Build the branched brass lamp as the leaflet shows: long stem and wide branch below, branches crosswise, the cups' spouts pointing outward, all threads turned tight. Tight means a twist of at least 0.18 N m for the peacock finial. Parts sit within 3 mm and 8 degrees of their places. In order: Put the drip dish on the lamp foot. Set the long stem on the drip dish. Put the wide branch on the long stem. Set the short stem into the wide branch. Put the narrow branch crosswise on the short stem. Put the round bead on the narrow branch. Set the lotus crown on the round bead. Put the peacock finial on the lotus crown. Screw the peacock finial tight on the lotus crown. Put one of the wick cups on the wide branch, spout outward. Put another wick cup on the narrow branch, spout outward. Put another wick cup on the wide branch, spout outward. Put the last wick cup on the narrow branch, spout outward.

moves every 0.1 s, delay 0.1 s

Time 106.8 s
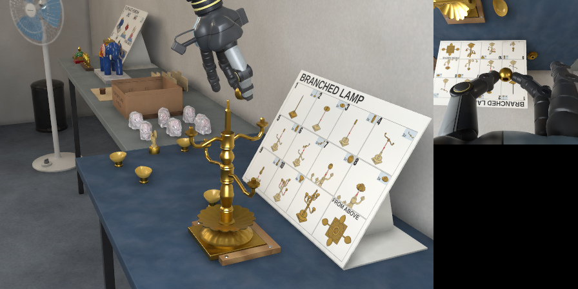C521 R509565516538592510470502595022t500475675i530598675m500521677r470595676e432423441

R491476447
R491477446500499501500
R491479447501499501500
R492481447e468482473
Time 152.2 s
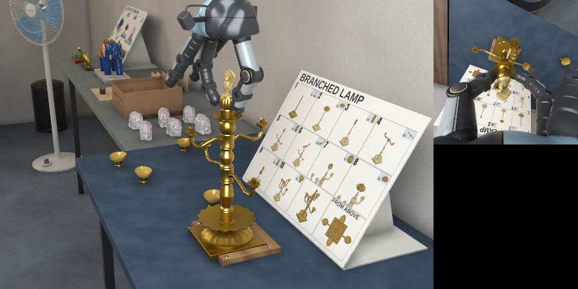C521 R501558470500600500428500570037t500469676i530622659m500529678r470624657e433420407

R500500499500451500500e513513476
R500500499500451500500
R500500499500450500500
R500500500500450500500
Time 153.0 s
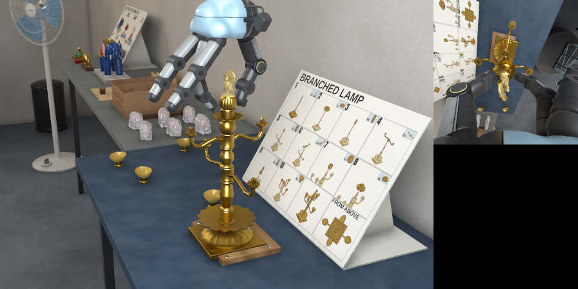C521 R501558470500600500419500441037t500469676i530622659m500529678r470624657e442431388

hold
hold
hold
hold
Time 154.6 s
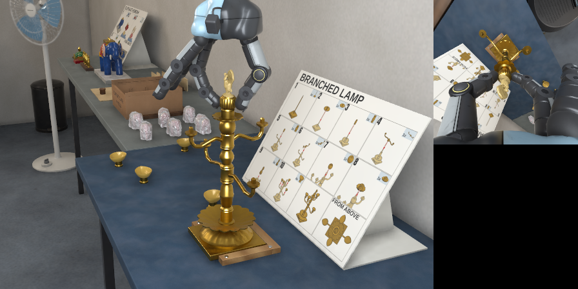C521 R501559470500600500409500541024t500473676i530615665m500520677r470617663e435422403

R499500499500551500500i500492505r500492505
R499500499500550500500i500494504r500492505
R499499499500550501500t500511497i500493504r500492505e492495517
R498500499500550501500i500495503r500492505
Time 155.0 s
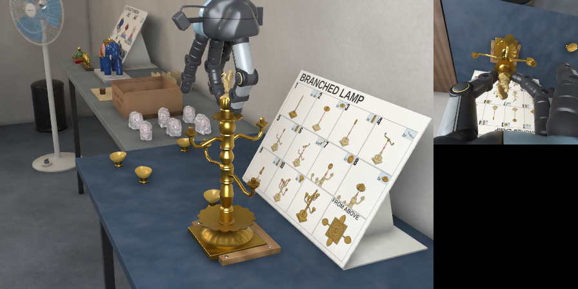C521 R501559470501600500460500592024t500473675i530606671m500520677r470607670e431418412

R499500499499550500500i500498501r500491504
R498500499499550500500i500498501m500486495r500494503
R498500500500550500500m500485495r500496502
R498500500500550500500
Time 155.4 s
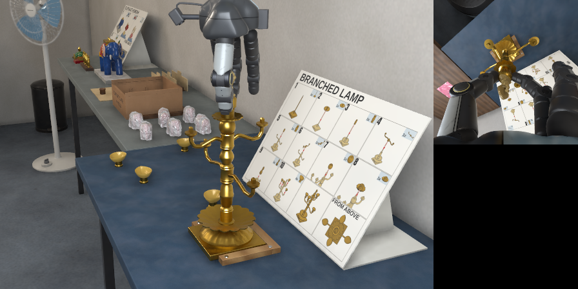C521 R502559470501600500530500595024t500474676i530601674m500521677r470597675e427416419

R498500500500549500500
R498500500500548501500
R498500500500548501500
R499500500500548500500e495498512
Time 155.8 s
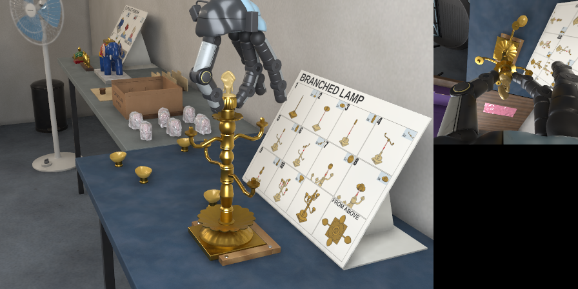C521 R502559470501600500585499553024t500475675i530600674m500521677r470596676e424415426

R498500500500548500500
R499500500500548500500
R499500500500548500500
R499500500500548500500
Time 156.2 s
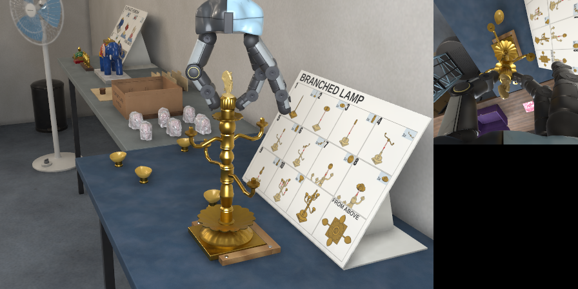C521 R502559469500600500599500486023t500475676i530600674m500521677r470596676e422414431

R499500500500548500500
R499500500500548501500
R499500500500548500500
R499500500500548500500
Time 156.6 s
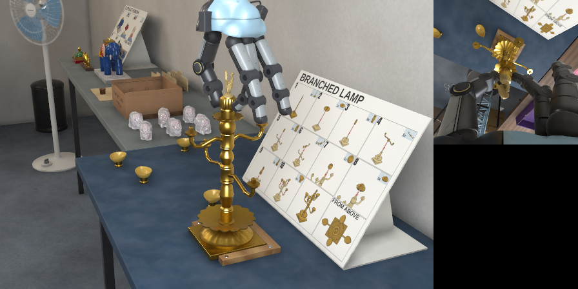C521 R501559469500600500567500426024t500475676i530600674m500521677r470596676e419414438

R499499500500548500500
R499500500500548500500
R499500499500548500500
R499500499500548500500e495501512
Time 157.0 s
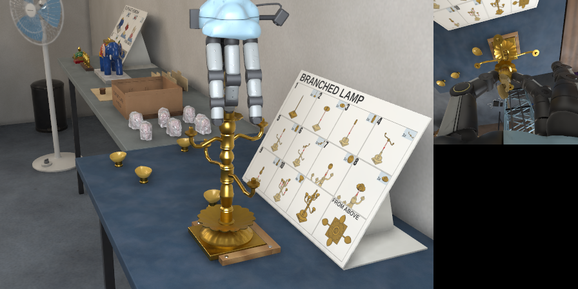C521 R501559470500600500504500400023t500474676i530600674m500521677r470596676e417414444

R500500499500548500500
R500500499500548500500
R499500500500547500500
R499500499500541500500
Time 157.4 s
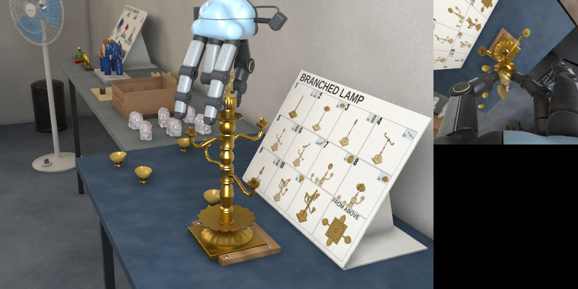C521 R501559470500600500439500420023t500474676i530600674m500520677r470596676e414415450

R500500499500533500500
R500500499499519500500
R500499499499507500500
hold
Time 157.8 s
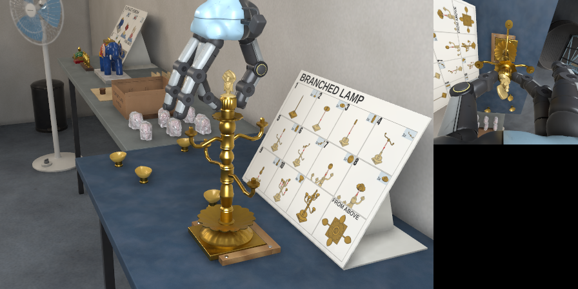C521 R501559470501600500410500457023t500474676i530600674m500520677r470596676e413416455

hold
R499500498500498500500t500506498i500499500m500492498r500499500
R500500498500495500500t500501500i500499500m500499500r500499500
R500499498500486500500t500499500i500501500m500501500r500501500
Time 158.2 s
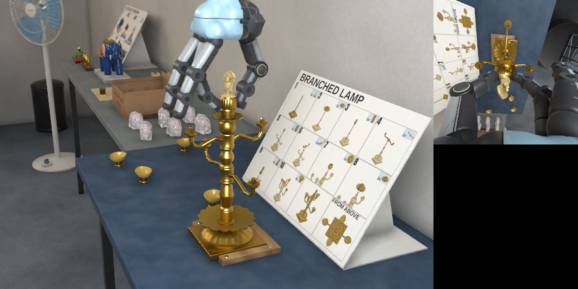C521 R501559470501600500409500458024t500473676i530599675m500520677r470595676e412416455

R500500498500476500500r500501500
R500500499500464500500t500499500m500501500
R500500500500455500500i500499500
R500499500500451500500t500496500m500504500
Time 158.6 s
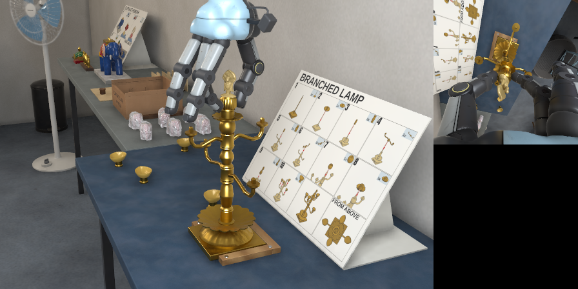C521 R501559469501600500427500432027t500471676i530601674m500521677r470596676e414415452

R500500499500451500500m500504500
R501500499500452500500e508498481
R501500500500452501500t500500499i500512493m500503500r500513493
R501499500500452501500i500516490m500503500r500520488
